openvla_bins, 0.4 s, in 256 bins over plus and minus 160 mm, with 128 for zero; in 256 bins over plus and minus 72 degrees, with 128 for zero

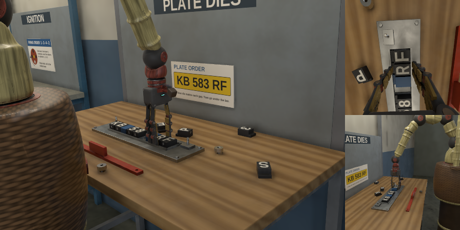R -42 73 1219, 6 96 26, -74 22 -64, 59. Base. Camera 440, -6 -96 -27

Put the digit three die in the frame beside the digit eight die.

134 78 116 150 163 128 135 128 128 128
